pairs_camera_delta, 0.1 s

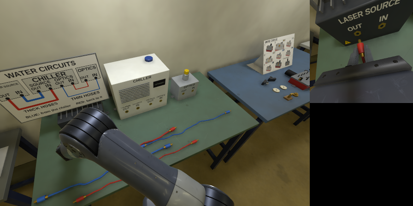R -415 178 800, -30 -5 95, 91 -30 28, 19. Base. Camera 772, 0 -69 -72

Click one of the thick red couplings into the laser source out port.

position x=-2 y=-3 z=+2 rotation rx=-0.1 ry=+0.0 rz=+0.0 grip=-19 | base forward=+0 left=+0 turn_left=+0.0
